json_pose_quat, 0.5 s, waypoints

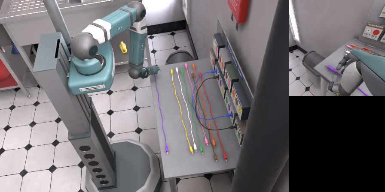R 316 327 29, -12 50 -86, 97 22 0, 9, tips 18 30 106, 18 64 108, 6 44 74. Camera 324 -976 1359, -4 64 -76, 99 -9 -13
{"arm": {"position": [0.316, 0.327, 0.029], "rotation": [0.208, -0.601, -0.754, -0.164], "gripper": 0.009, "thumb": [0.018, 0.030, 0.106], "index": [0.018, 0.064, 0.108], "middle": [0.006, 0.044, 0.074]}}

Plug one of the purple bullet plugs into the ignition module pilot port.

{"arm": {"position": [0.336, 0.351, 0.017], "rotation": [0.214, -0.603, -0.748, -0.175], "thumb": [0.017, 0.030, 0.106]}}
